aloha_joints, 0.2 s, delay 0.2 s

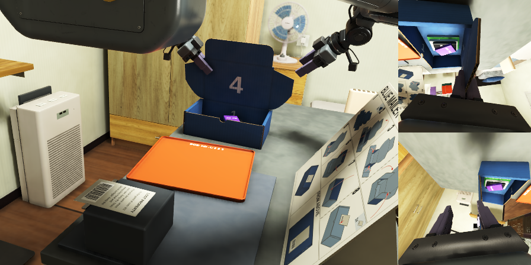R joints 76 51 -79 61 -56 31 10, 664 -321 1183, 34 67 -66, -91 6 -40, 57. L joints 82 25 -100 70 -33 19 46, 640 -2 1134, 18 -70 -69, 97 0 25, 7. Torso joints 617. Base. Camera -555 -349 1403, 88 27 -38, 32 -94 7
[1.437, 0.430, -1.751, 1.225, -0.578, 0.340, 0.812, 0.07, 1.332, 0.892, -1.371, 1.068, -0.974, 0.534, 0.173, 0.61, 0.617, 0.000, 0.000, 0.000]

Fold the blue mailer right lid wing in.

[1.430, 0.435, -1.749, 1.230, -0.565, 0.338, 0.805, 0.00, 1.322, 0.770, -1.481, 0.860, -0.898, 0.664, 0.044, 0.61, 0.617, 0.000, 0.000, 0.000]
